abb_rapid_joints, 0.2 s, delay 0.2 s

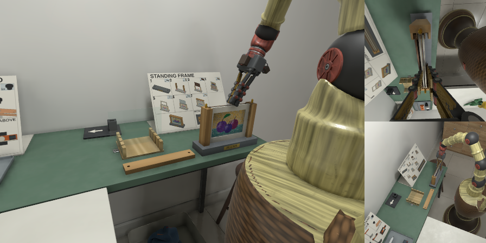R joints 49 11 25 104 28 57 -138, 406 -263 983, 14 42 -89, -94 33 1, 14. Torso joints 214. Base. Camera 16 414 1163, 66 -67 -35, -71 -71 3
MoveAbsJ [48.7,10.6,25.3,104.0,27.5,57.3,-137.9], vmax, fine, tool0;
g_MoveTo 14.0;
Set_torso [214.2];
Set_base [0.0,0.0,0.0];

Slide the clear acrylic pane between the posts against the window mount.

MoveAbsJ [48.9,9.1,23.9,103.9,26.6,60.0,-136.4], vmax, fine, tool0;
Set_base [0.2,0.0,0.0];
